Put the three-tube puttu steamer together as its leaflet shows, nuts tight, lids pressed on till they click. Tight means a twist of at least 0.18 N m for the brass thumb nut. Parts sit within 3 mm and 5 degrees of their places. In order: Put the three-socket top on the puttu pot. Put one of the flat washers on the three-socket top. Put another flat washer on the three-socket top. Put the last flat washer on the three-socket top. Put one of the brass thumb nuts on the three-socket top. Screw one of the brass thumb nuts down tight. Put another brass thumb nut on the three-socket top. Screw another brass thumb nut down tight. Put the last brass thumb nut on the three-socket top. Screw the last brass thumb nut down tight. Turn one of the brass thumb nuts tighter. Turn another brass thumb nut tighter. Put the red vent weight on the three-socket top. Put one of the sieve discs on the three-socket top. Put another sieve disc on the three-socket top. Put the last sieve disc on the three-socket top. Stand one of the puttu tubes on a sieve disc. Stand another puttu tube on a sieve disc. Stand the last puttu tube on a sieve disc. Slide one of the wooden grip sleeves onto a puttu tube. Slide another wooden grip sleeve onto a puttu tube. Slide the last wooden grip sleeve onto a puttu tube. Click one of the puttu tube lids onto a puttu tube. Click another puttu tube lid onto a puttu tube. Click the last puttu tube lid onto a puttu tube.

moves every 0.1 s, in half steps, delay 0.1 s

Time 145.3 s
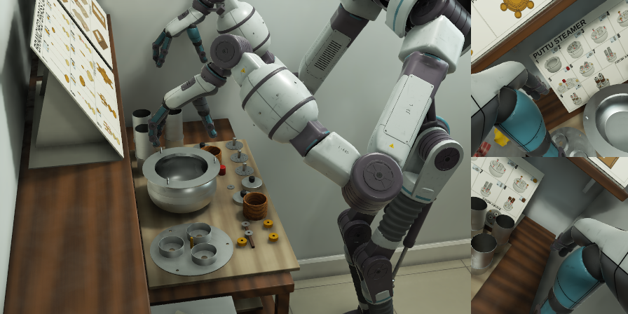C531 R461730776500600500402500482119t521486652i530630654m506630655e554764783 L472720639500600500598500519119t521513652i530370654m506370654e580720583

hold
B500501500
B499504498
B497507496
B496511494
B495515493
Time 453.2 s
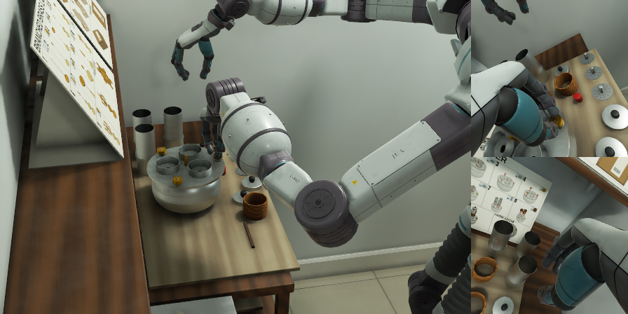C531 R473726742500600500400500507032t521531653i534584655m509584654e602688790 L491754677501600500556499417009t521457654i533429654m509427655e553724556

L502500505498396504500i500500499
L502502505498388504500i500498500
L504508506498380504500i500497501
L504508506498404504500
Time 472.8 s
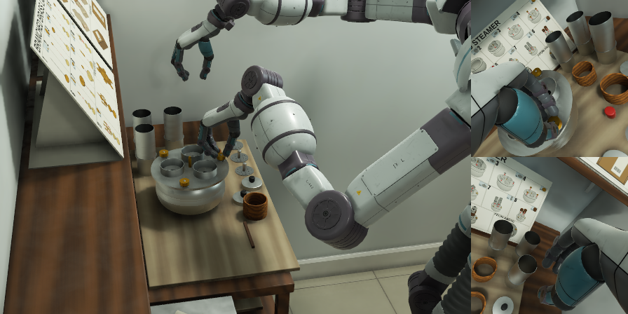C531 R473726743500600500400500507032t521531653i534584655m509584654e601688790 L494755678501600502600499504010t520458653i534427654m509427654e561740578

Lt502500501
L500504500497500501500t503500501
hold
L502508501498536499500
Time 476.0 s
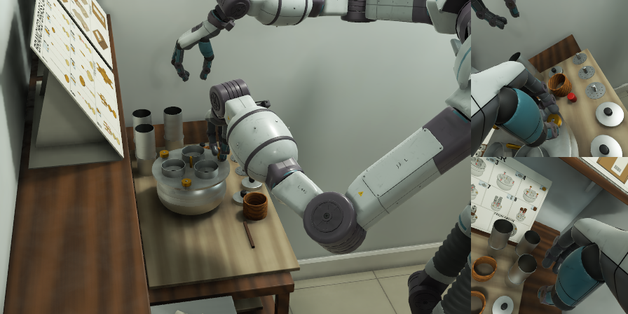C531 R473726743500600500400500507032t521531653i534584655m509584654e602688790 L494755678499600499520499402013t521458654i535423656m509427654e554727561

L497498497501510498500t501498499i499506498e509518519
L501496498501442498500i498506498
L504494500500406500500i498505498e544550485
L504494500500398500500
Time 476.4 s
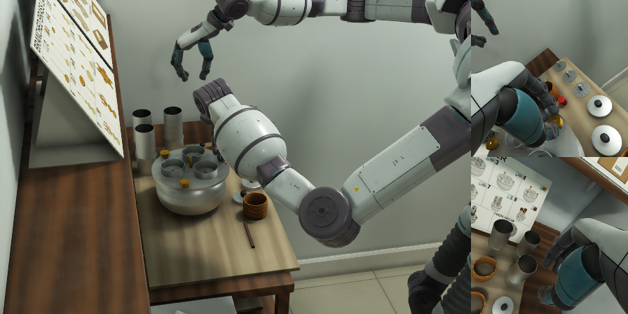C531 R472727743500600500400500507032t521531653i534584655m509584654e601688790 L494755677500600500523500403010t521458653i534427654m509427654e558733561

L505498502499396502500t500499500
L502502505499392502500i500499501
L501502507499386502500t499501501i501498501
L502506505497380501500
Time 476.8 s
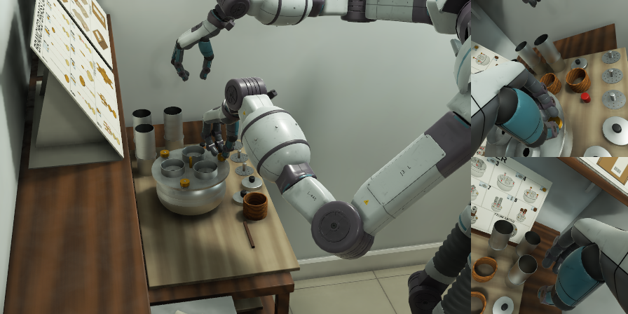C531 R473726742500600500400500507032t521531653i534584655m509584654e602688790 L494755678502600501582499443008t522457653i533429654m509427654e565742569

L504508506497384503500
L502510505497460503500i500499500
L501514503497554503500t502500500
L497514492497610503500m500501500e478466393
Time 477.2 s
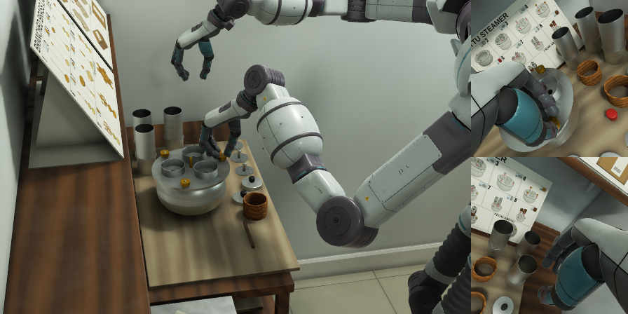C531 R473726743500600500400500507032t521531653i534584655m509584654e602688790 L495755679501600501599499489010t520458653i534427654m509426654e567746577

L498514490500620500500e470454396
L494512493503614499500
L493510497503608499500
L493510497503606499500t498500500
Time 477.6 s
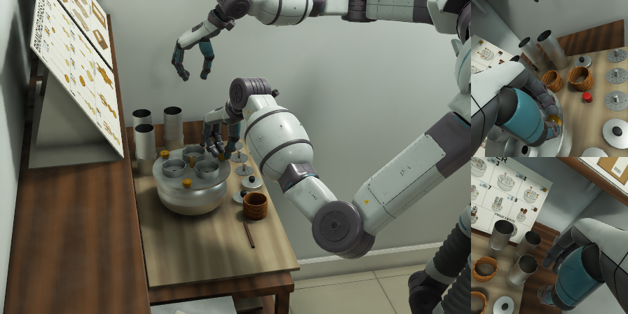C531 R473726742500600500400500507032t521531653i534584655m509584654e602688790 L495756678500600499561499421011t524458653i534425655m509427654e560736562

L492506494503604497500t497499500i500502500
L492504494502602496500i499503500
L493502497502574496500
L495502498501538498500t498498499i499505499
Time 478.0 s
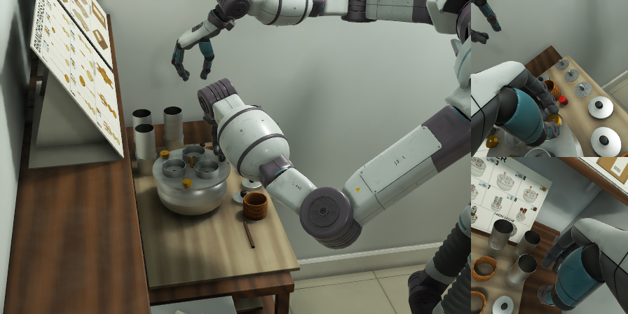C531 R473726743500600500400500507032t521531653i534584655m509584654e602688790 L494755678499600499496499400013t521458654i534423656m509426655e552726564

Li499506498
Li499507498
hold
Li499507498
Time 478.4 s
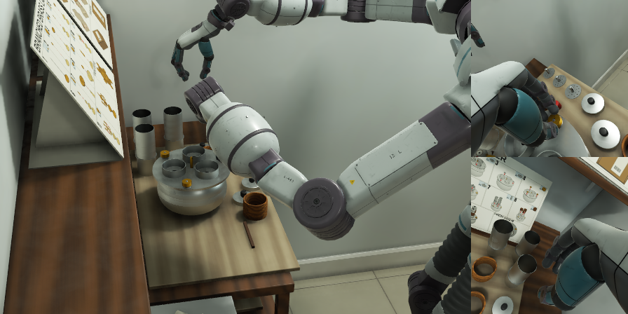C531 R473726743500600500400500507032t521531653i534584655m509584654e602688790 L494755678500600500487500401011t520457653i534425655m509427654e552726565

Lt501499500
hold
L499502497500488500500i498507498e510512498
L503498497500454500500t501499500e530536487
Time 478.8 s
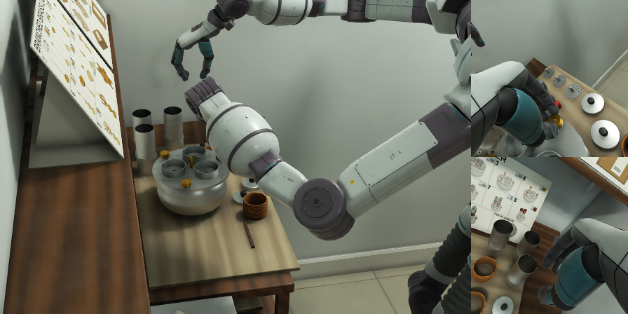C531 R473726743500600500400500507032t521531653i534584655m509584654e602688790 L494755678500600500487500401011t520457653i534426655m509427654e552726565

L508496497500422500500i498506498
L510496498499404502500t502499500i499504498
L506496501499398502500t501500500e542548495
L505498502499396502500i500501499
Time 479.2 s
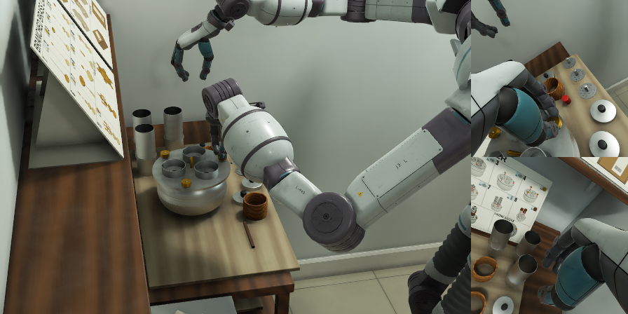C531 R473726742500600500400500507032t521531653i534584655m509584654e602688790 L495754677501600499540499408007t521457653i532430653m509427654e560735561

L505500504499392502500t500501500i501499501
L504500506499386502500i501496502
L502504505499378502500i501496501
L502510505497384503500
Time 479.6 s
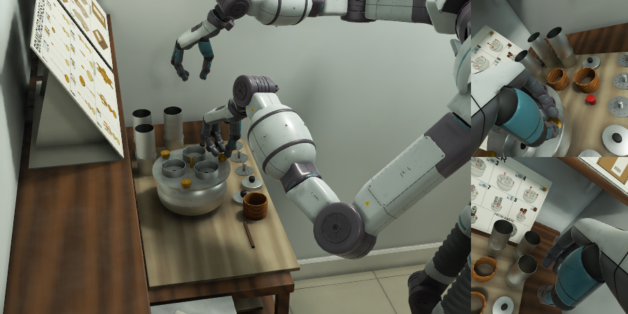C531 R473726743500600500400500507032t521531653i534584655m509584654e601688790 L495754678502600501592499461010t522457653i533429654m509425655e567745574

L503512503497462503500m500502499
L502512501495554502500m500503499e490484445
L499512493497610501500e477464393
L498510490500620500500t499499500
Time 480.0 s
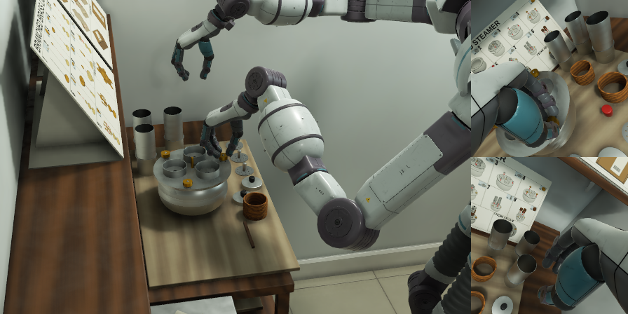C531 R473726743500600500400500507032t521531653i534584655m509584654e602688790 L496755679500600499595500469011t523458653i534427654m509426654e566744571

L497510492503616499500
L495510496503608499500t496500500
L494508495502604496500t495500500i500501500m499504499
L492506494502604496500i500501501
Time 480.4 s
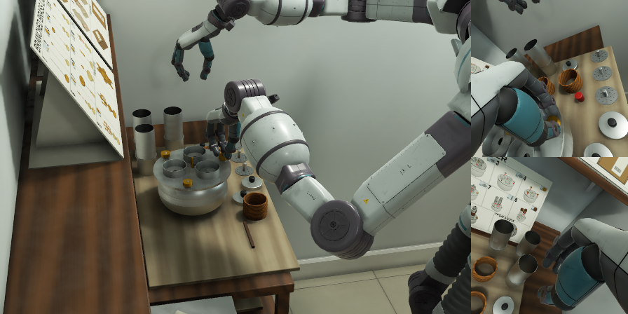C531 R473726743500600500400500507032t521531653i534584655m509584654e602688790 L496755678499600499546499411011t524458653i534427654m509426655e559733561

L491502496502602496500t494499500
L493498497503548497500
L498494499501472498500i499502499
L503494497500420500500i499503499m501500500
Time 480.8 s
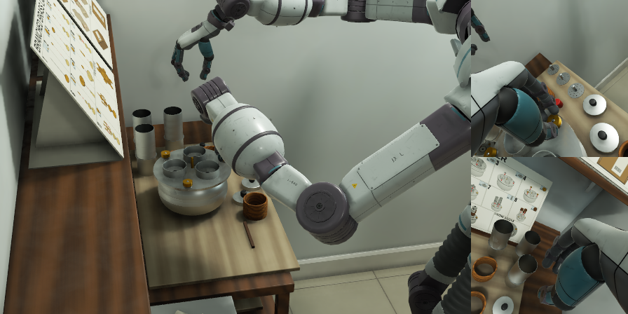C531 R472727743500600500400500507032t521531653i534584655m509584654e601688790 L495755678500600500500500400010t519457653i534425656m508429654e554728561

L503494497502404501500i499503499m501498501e540544485
L503496499502400501500t502500500m500499500
L503500503499396502500t503500500i500500499
L504500506499390502500i500499500
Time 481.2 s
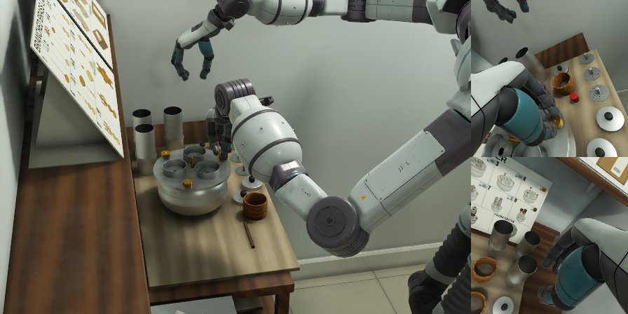C531 R473726742500600500400500507032t521531653i534584655m509584654e602688790 L495754677501600500562499421009t519457653i533428655m509427655e561737562

L503502508499384502500
L504506506497378503500
L502508505497410503500
L503512503497498503500t500501500
